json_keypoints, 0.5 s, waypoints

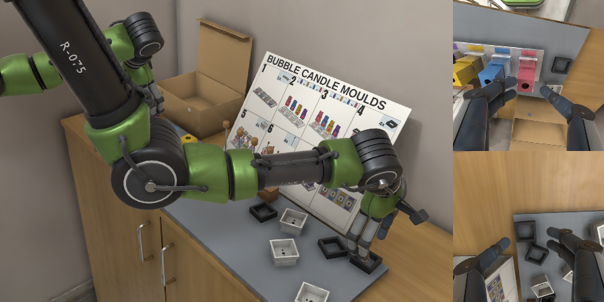R 534 -532 74, 1 -2 -100, -99 10 -2, 58, tips 0 -38 145, 12 37 146, -12 37 146. L 526 97 139, 18 -4 -98, 8 100 -2, 36, tips 0 27 145, 12 -26 146, -12 -26 146. Base. Camera -136 -716 678, 65 54 -54, 65 -76 3
{"right": {"points": [532.6, -529.2, 194.3, 573.1, -535.7, 75.0, 495.3, -527.7, 73.8], "thumb": [0.0, -38.2, 144.8], "index": [11.5, 37.2, 146.5], "middle": [-11.5, 36.9, 146.2]}, "left": {"points": [504.2, 101.7, 257.0, 528.6, 124.7, 138.5, 524.0, 69.3, 139.8], "thumb": [0.0, 26.6, 144.8], "index": [11.5, -25.8, 146.4], "middle": [-11.5, -26.4, 146.5]}, "base": [0.0, 0.0, 0.000]}

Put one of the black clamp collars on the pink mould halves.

{"right": {"points": [541.6, -528.7, 184.1, 581.2, -532.6, 64.2, 502.9, -524.1, 63.9], "thumb": [0.0, -38.5, 144.9], "index": [11.5, 37.6, 146.5], "middle": [-11.5, 37.3, 146.2]}, "left": {"points": [428.6, 274.5, 351.5, 483.9, 303.1, 244.8, 489.3, 244.2, 248.3], "thumb": [0.0, 29.0, 145.8], "index": [11.5, -27.2, 146.4], "middle": [-11.5, -27.1, 146.5]}}
